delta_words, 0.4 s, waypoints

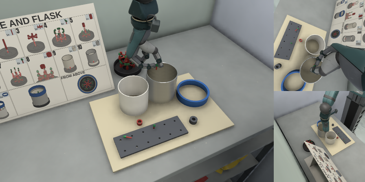R 45 432 529, 59 81 -3, -81 59 6, 3, tips 21 22 125, 20 39 114, 6 40 64. Base. Camera 573, 0 72 70, 100 1 0

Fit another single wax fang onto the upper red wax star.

R left 11 down 2 away 59 cw 42 tipleft 1 close 2t500502500i500500500m500500500 B500500500
